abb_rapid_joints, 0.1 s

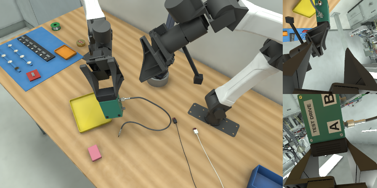R joints 53 -24 144 -19 105 17, 317 -12 189, 78 60 -18, -56 80 24, 60. L joints 52 -28 100 55 90 -32, 252 94 293, 49 -63 -61, 86 27 42, 75. Camera 621 315 719, -54 -35 -77, -56 83 2
T_ROB_R: MoveAbsJ [53.0,-23.9,144.0,-19.5,105.3,16.8], vmax, fine, tool0;
T_ROB_R: g_MoveTo 59.8;
T_ROB_L: MoveAbsJ [51.7,-28.3,100.1,55.3,90.0,-31.9], vmax, fine, tool0;
T_ROB_L: g_MoveTo 74.6;

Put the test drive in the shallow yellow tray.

T_ROB_R: MoveAbsJ [53.0,-24.0,135.3,-1.4,105.6,12.6], vmax, fine, tool0;
T_ROB_R: g_MoveTo 49.7;
T_ROB_L: MoveAbsJ [51.7,-24.8,92.0,64.1,89.9,-32.0], vmax, fine, tool0;
